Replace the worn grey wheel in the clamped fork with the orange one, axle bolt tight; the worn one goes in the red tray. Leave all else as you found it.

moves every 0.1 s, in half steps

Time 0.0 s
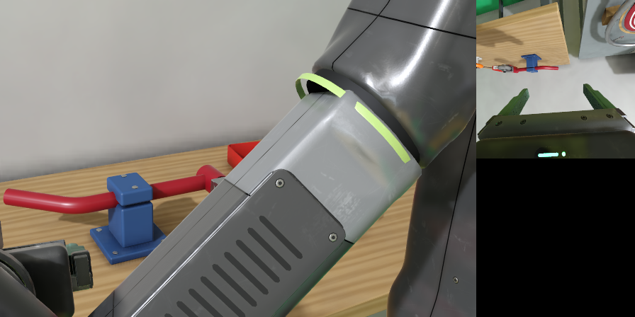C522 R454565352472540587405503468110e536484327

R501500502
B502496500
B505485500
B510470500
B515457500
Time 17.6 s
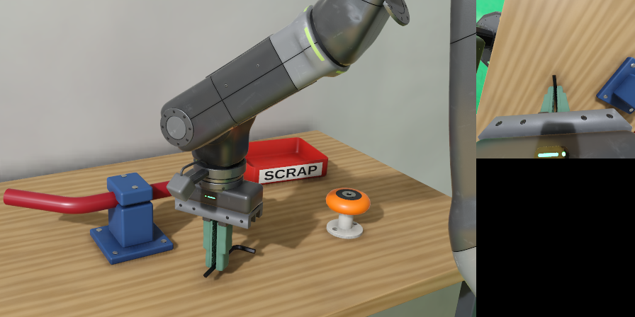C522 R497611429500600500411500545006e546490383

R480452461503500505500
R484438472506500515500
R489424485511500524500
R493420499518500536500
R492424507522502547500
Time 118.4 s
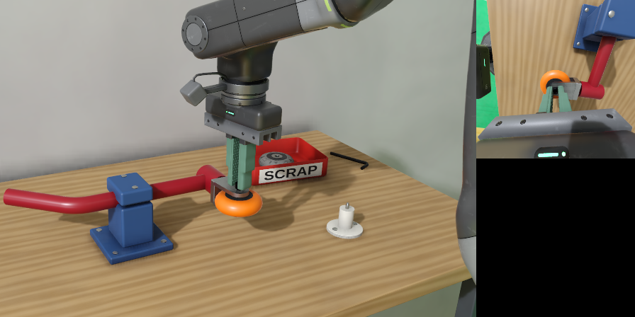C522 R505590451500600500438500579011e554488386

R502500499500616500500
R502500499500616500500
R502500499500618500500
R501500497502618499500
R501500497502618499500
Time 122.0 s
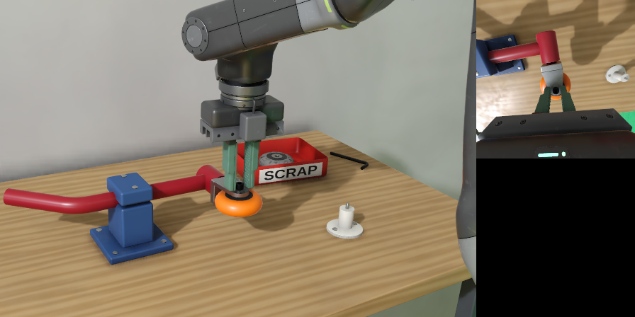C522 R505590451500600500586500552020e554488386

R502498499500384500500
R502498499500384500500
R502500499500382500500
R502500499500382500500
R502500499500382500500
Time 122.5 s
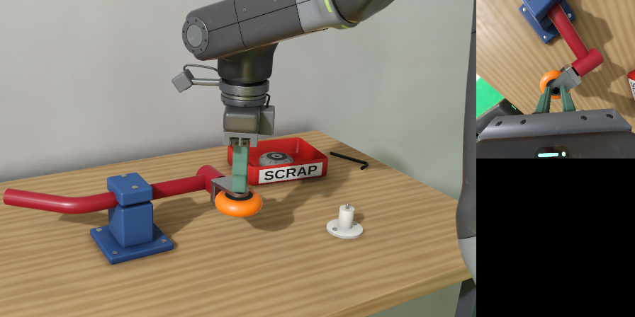C522 R505590451500600500495500600020e554488386

R502498499500384500500
R502498499500384500500
R500498500500382500500
R500498500500382500500
R502500499500382500500
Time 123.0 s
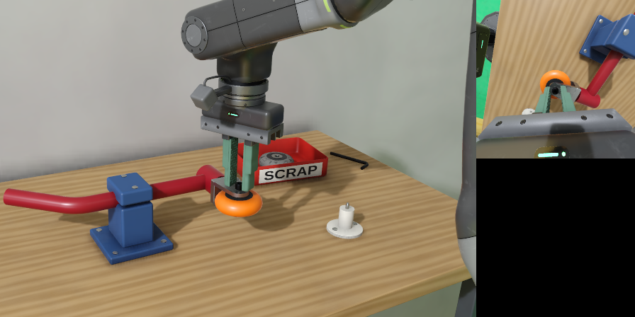C522 R504590451500600500415500552020e554488386

R502500499500384500500
R502498499500392500481
R502498499500430500500
hold
R501500497501496502500
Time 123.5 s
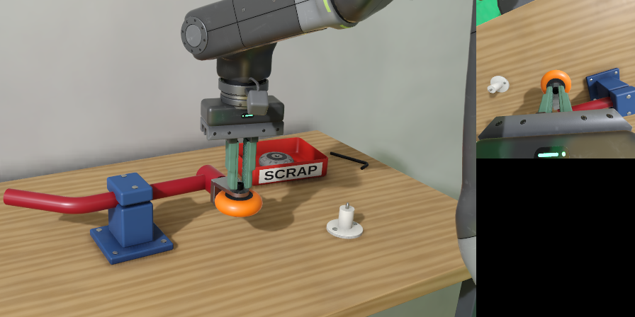C522 R505590451500600500404500471011e554488386

hold
hold
R501500497500548500500
R501500497500596500500
R501500497500616500500
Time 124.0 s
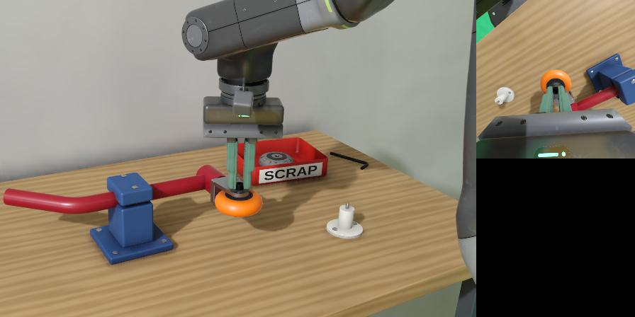C522 R505590451500600500400500504011e554488386

R501500497500618500500
R501500497500618500500
R501500497500618500500
R501500497501620502500
R501500497501620502500
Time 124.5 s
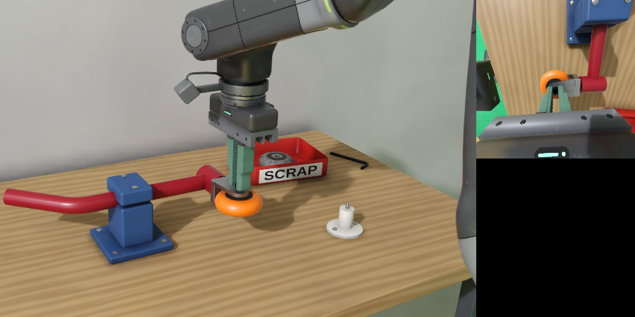C522 R505590451500600500456500590011e554488386

R501500497500618500500
R501500497498618501500
R501500497499618503500
R501500497500618500500
R501500497500618500500
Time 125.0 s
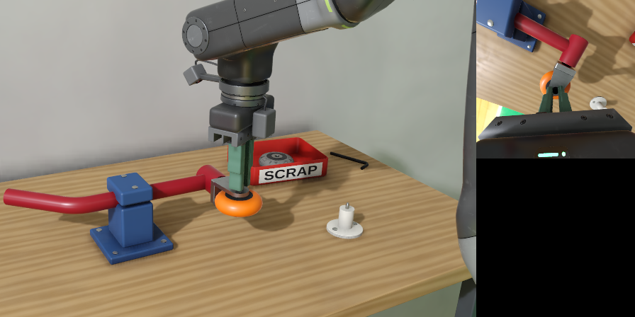C522 R505590451500600500558500581011e554488386

R501500497500618500500
R501500497501618502500
R501500497501618502500
R501500497500618500500
R501500497500616500500
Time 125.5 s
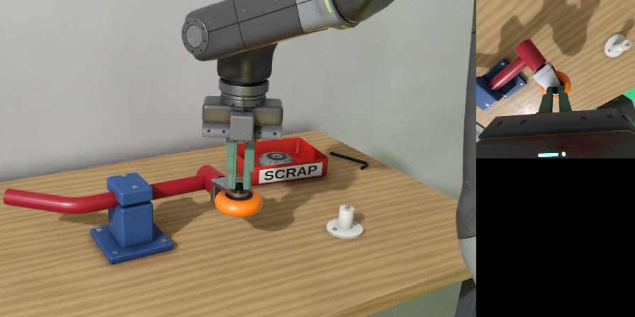C522 R505590451500600500599500487011e554488386

R501500497500616500500
R502500499500618500500
R502500499501618502500
R501500497501618502500
R501500497500618500500
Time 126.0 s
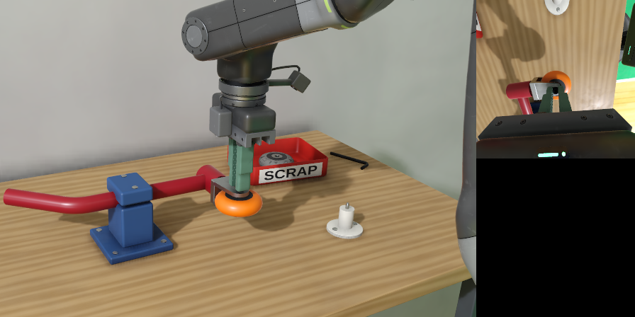C522 R505590451500600500536500407011e554488386

R501500497500608500510
R501500497500568500509
R501500497500526500500
hold
hold
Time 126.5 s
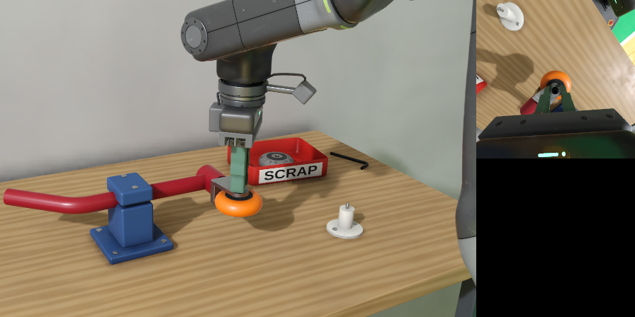C522 R504590451500600500484500401020e554488386

hold
hold
hold
R502500499500452500500
R502500499500404500500
R502498499500386500500
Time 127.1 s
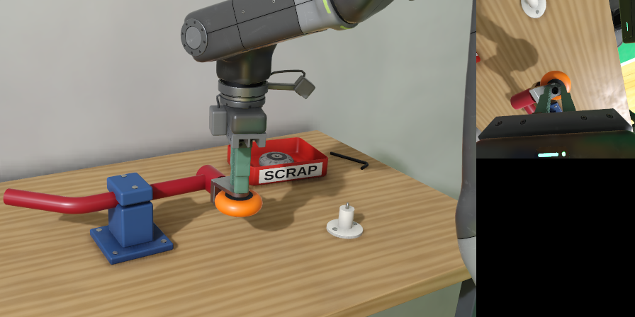C522 R504590451500600500528500404020e554488386

R502498499500384500500
R502498499500382500500
R502500499498382501500
R502500499498382501500
R500500500500384500500
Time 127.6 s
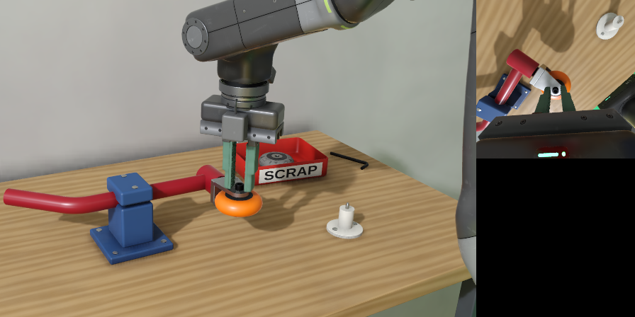C522 R505590451500600500598500479020e554488386

R500498500500384500500
R502498499500382500500
R502498499500382500500
R502498499500382500500
R502500499500384500500
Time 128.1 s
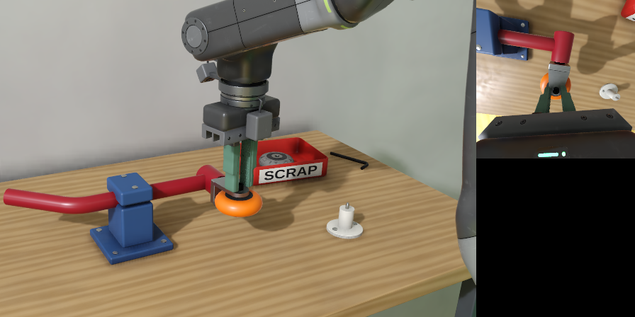C522 R504590451500600500565500576020e554488386

R502500499500384500500
R502500499500382500500
R502498499500382500500
R502498499500382500500
R502498499500384500500
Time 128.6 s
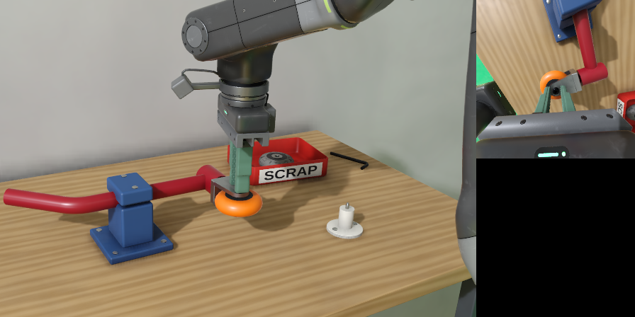C522 R505590451500600500464500593020e554488386

R502500499500384500500
R502500499500382500500
R502498499500382500500
R502498499500382500500
R502498499500384500500
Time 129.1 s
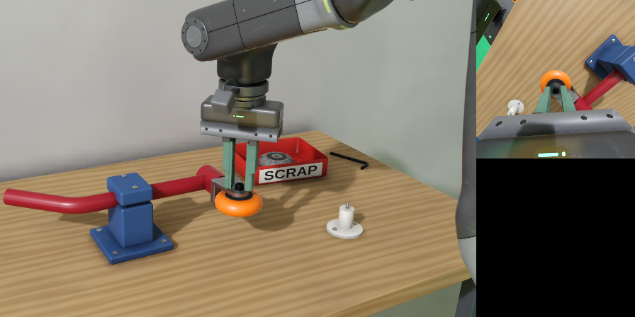C522 R505590451500600500401500512020e554488386

R502500499500392500481
R502500499500430500500
hold
R502498499501496502500
hold
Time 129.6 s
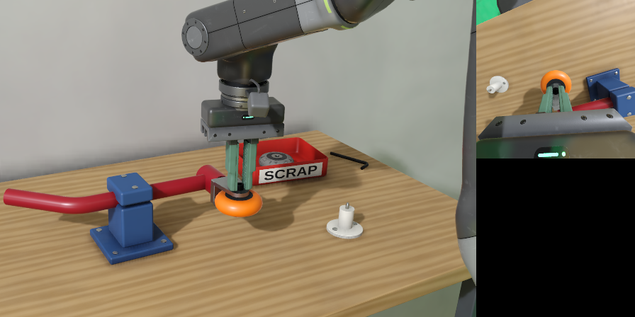C522 R505590451500600500404500471011e554488386

R500498500500500500500
hold
hold
R500498500500548500500
R500498500501596502500
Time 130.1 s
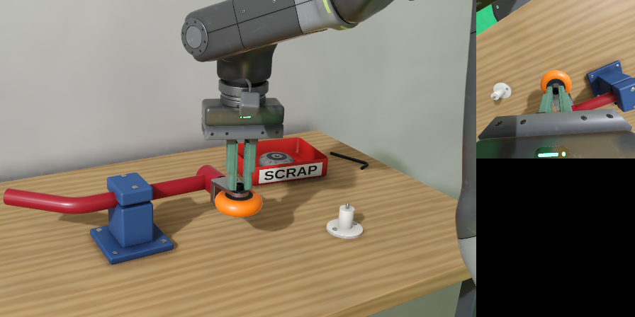C522 R505590451500600500400500493011e554488386

R502498499501616502500
R502498499500618500500
R502498499500618500500
R502498499500618500500
R502498499500616500500
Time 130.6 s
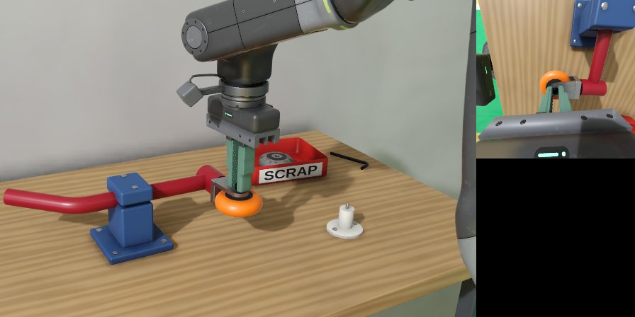C522 R505591451500600500447500585011e554488386

R502498499500616500500
R502498499500618500500
R502498499500618500500
R502498499500618500500
R502498499500618500500
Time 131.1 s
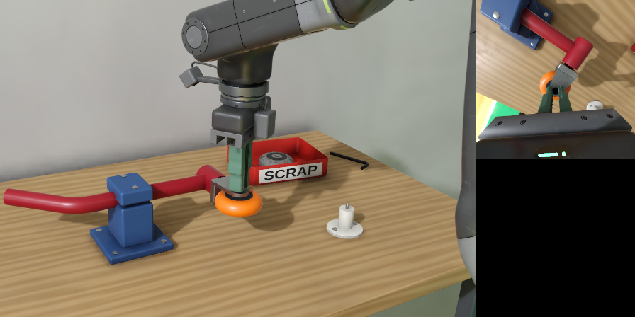C522 R504591451500600500549500587011e554488386

R502498499502616499500
R501498497502616499500
R501498497500618500500
R501498497500618500500
R501498497500618500500
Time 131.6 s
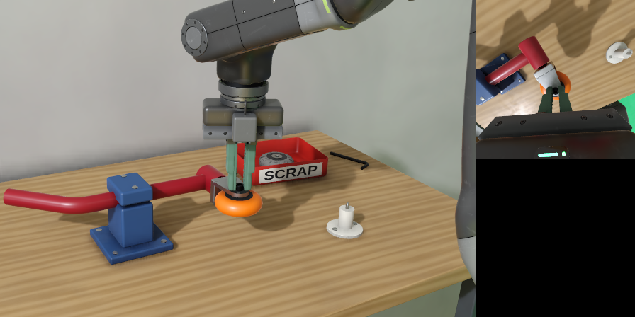C522 R505591451500600500600500498011e554488386

R501498497501616502500
R501498497501616502500
R501498497501618502500
R501498497500618500500
R502498499500618500500
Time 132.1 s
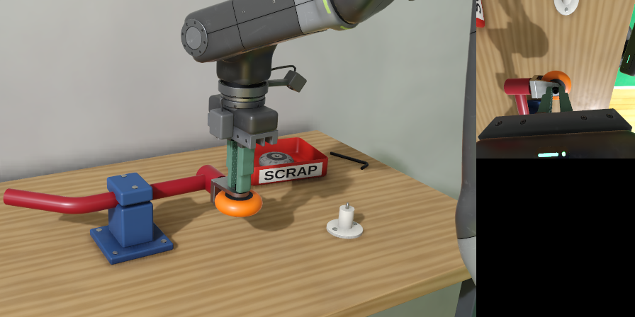C522 R504591451500600500556500417012e554488386

R502500499500620500500
R502500499501612502500
R502500499500570500500
R503500498500528500500
hold
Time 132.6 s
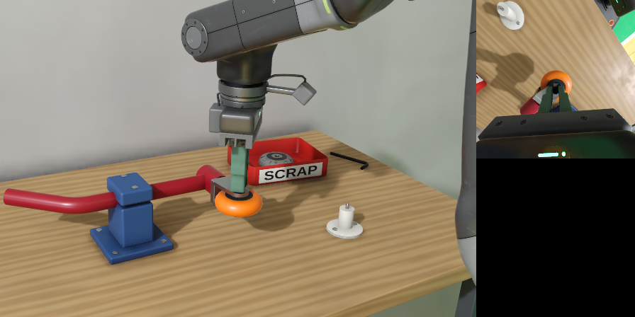C522 R504591451500600500484500401012e554488386

hold
R501500497500500500517
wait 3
R502498499
hold
hold
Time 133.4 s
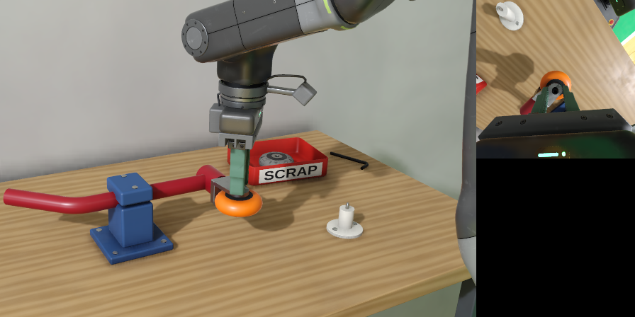C522 R504591451500600500484500401028e554488386

hold
R503492501500494500500
R505484504500484500500
R509474511500468500500
R515470519500450500500
R521478529500434500500
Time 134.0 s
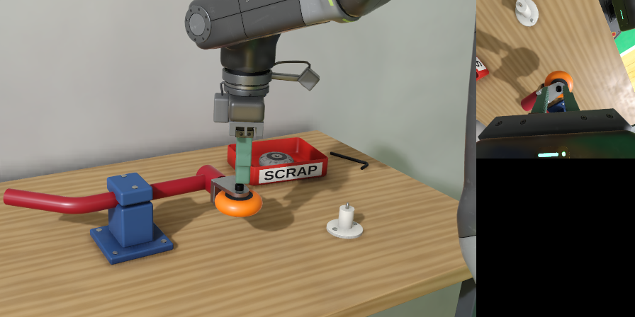C522 R506586453500600500507500400028e555488386

R527494536500424500500
R527520540500420500500
R526546538500420500500
R522572531500430500500
R518586524500442500500
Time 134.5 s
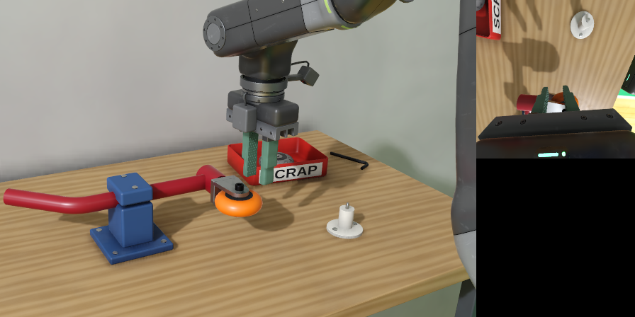C522 R512594463500600500569500427028e553490393

R512582514500460500500
R508566507502474499500
R503540501502486499500
R502520499
R500506500
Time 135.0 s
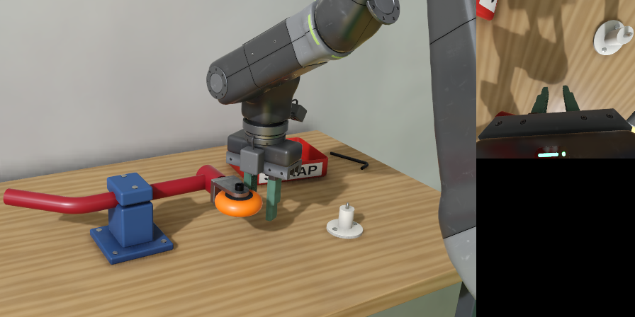C522 R514609465500600500583499445028e548494401

R502502499501500502500
hold
hold
hold
R503490501500496500500
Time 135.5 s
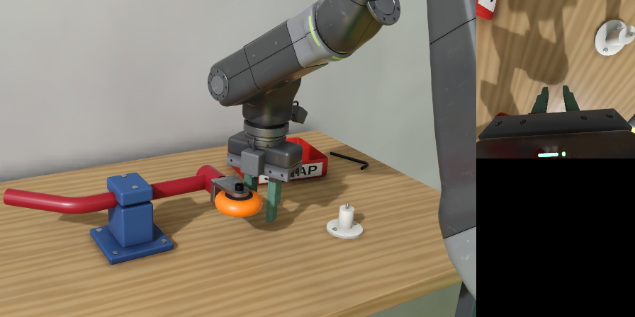C522 R514610465500600500583500445028e548494401

R505482504500492500500
R512472518500482500500
R522464536500472500500
R536462560500462500500
R547464579500456500500
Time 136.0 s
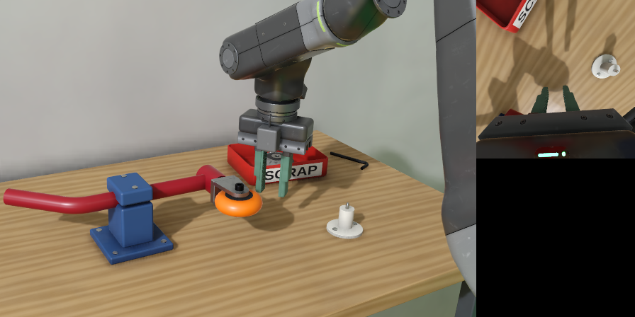C522 R520602475500600500594500467028e551494402

R554474593500454500500
R560482599500452500500
R562488603500452500500
R562492603502452499500
R560498604502454499500
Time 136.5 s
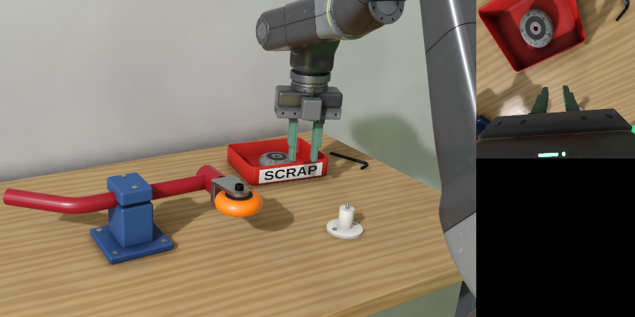C522 R535598503500600500600500510028e554501418

R560500604502454499500
R560504604502454499500
R561506601502454499500
R560510599500454500500
R556512597500454500500
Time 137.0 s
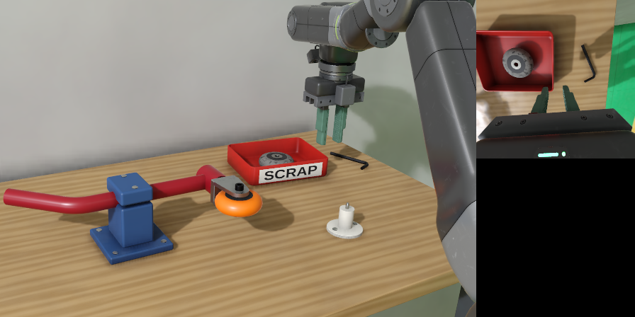C522 R550599528500600499589500546028e558516439

R552516590502454499500
R548518581502456499500
R538520564502460499500
R528520546500466500500
R515512526500476500500
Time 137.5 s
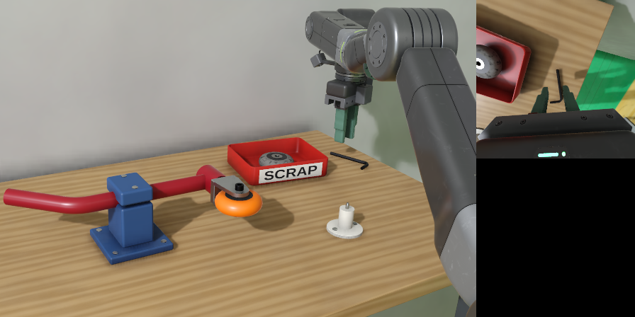C522 R561605548500600499563501577028e562536456

R507508512502486499500
hold
hold
hold
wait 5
R498498497
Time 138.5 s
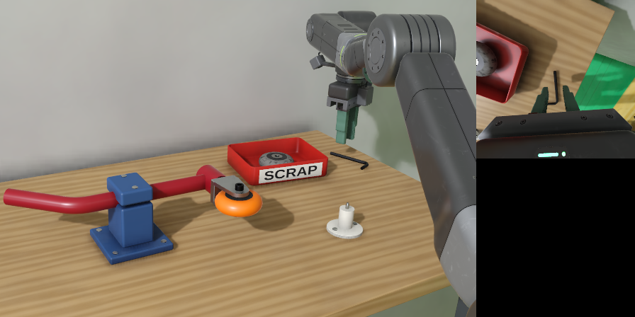C522 R562606549501600500560500580028e562538457

hold
hold
hold
R499504498
R501514497
R501526497
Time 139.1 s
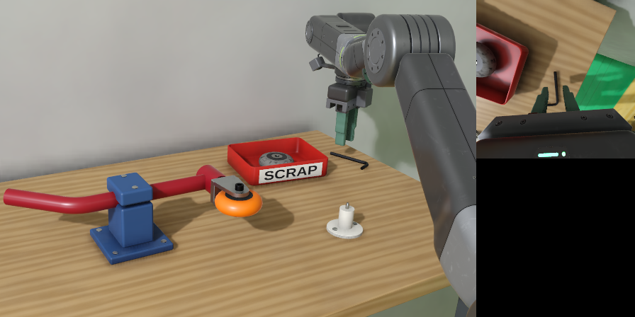C522 R562607549501600500560500580028e562538457

R501532497501502502500
R499534498
R501528497
R499518498
R499510498
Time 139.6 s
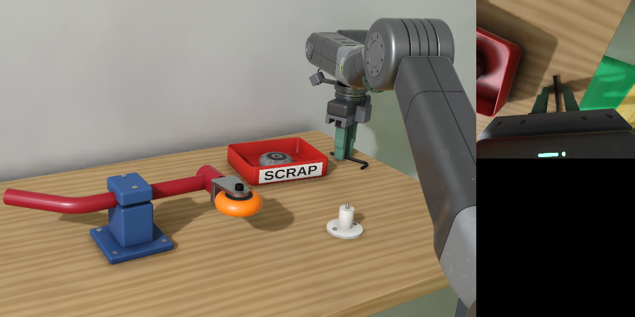C522 R562615549500600500561500579028e562540458

R499502498500500500500
hold
hold
R499500498500500500472
hold
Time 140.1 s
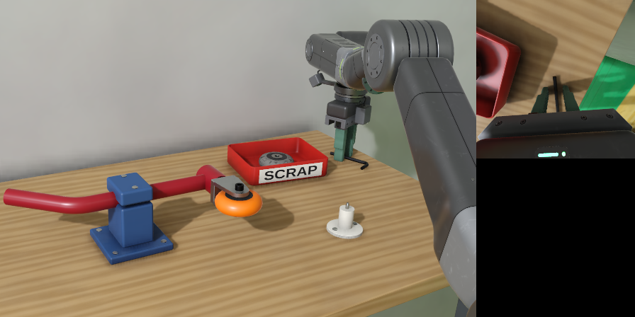C522 R562616549500600500561500579026e562540458

hold
hold
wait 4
R500492496
R499484494
R497468490503502501500
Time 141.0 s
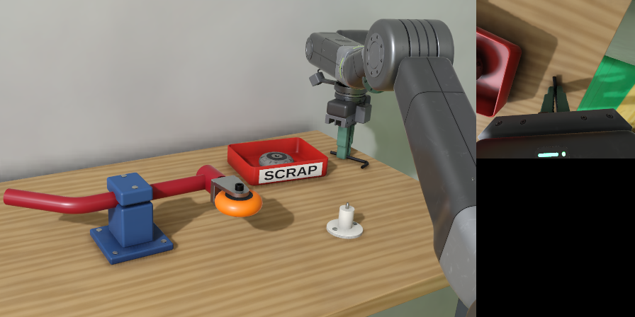C522 R562615549500600500561500579006e562540458

R491454480504506503500
R482442460498520508500
R472438438490538515500
R461438418480560522500
R454442402473576526500
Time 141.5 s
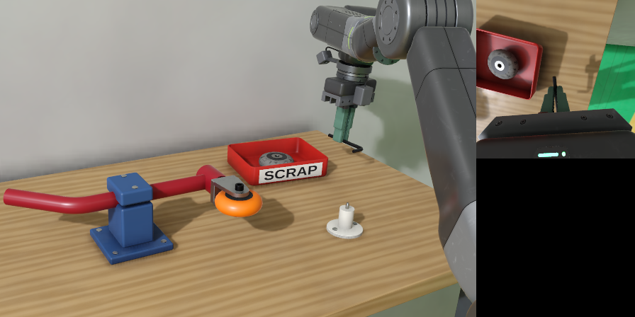C522 R556601537489599496580511559006e563525448

R451448392464584527500
R449454389457588526500
R448458390449586524500
R447460388444584520500
R449464389437580514500
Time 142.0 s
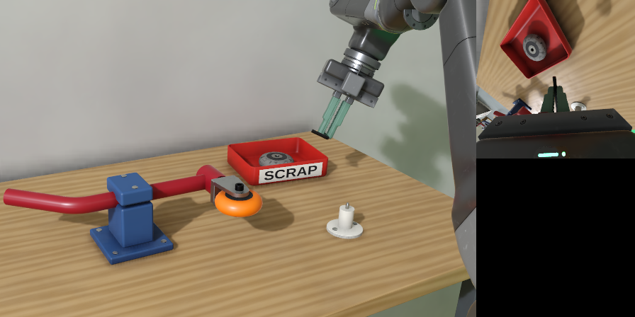C522 R543589509458588479590537478006e567508432

R449466389432576513500
R451468392426572511500
R452470394423568506500
R453472396420562504500
R453474396414556502500
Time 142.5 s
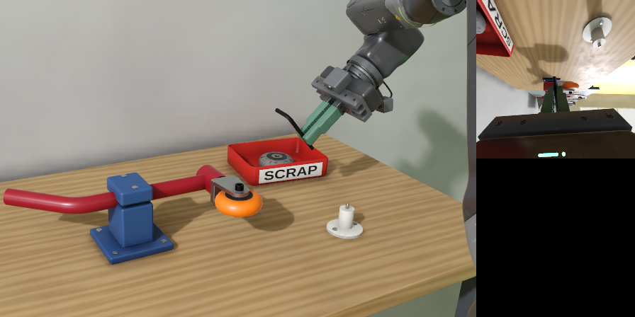C522 R530581481433564463551503414006e570498420

R455476399410550500500
R457478403407546497500
R459480406406540495500
R463482409405536494500
R464486415402530493500
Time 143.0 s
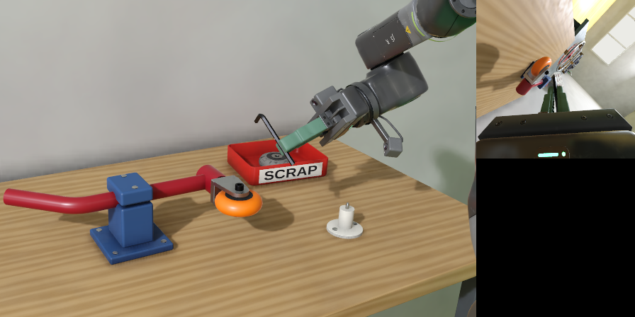C522 R518576455417530453514430430006e571495413

R467492420401524491500
R470500430410516491500
R475506438424512492500
R483512457447506495500
R490516474470502496500
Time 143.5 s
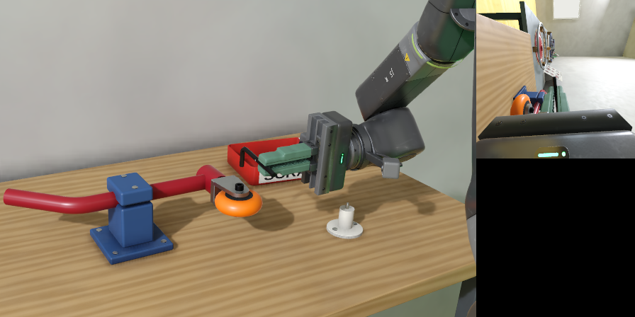C522 R511576439411503455501400491006e570496415

R495516487487500498500
R499510494
R501504497
hold
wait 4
R502500499
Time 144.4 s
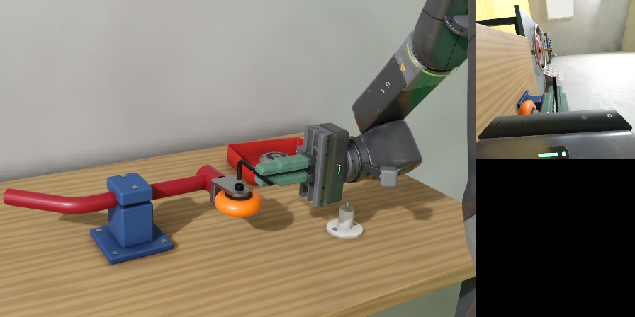C522 R511579437411500455500400500006e569497417

hold
R500500500
hold
hold
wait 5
R503504496
